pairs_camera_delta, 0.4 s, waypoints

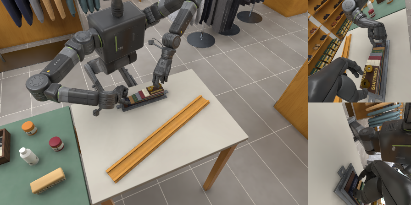R -144 -13 1111, 57 32 76, -40 -70 59, 12, tips 14 28 124, 15 67 125, 6 43 73, -10 41 65, -21 40 59. L 26 -111 1108, 0 64 77, 43 -69 58, 36, tips 16 -21 124, 24 -72 125, 6 -72 125, -10 -40 66, -21 -39 60. Base. Camera 872, 0 -65 -76

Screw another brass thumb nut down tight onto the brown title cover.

R: position x=-1 y=+3 z=+3 rotation rx=-0.4 ry=-0.3 rz=+0.1 grip=+1 thumb thumb_x=+1 thumb_y=+0 thumb_z=+0 index index_x=+0 index_y=-1 index_z=-1 middle middle_x=+0 middle_y=+0 middle_z=-1 ring ring_x=+0 ring_y=+0 ring_z=-1 little little_x=+0 little_y=+0 little_z=+0 | L: position x=+1 y=+13 z=+15 grip=-6 thumb thumb_x=-1 thumb_y=-4 thumb_z=-1 index index_x=+0 index_y=+3 index_z=+0 middle middle_x=+0 middle_y=+2 middle_z=+0 ring ring_x=-1 ring_y=+0 ring_z=+0 little little_x=+0 little_y=+0 little_z=+0 | base forward=+0 left=+0 turn_left=+0.0
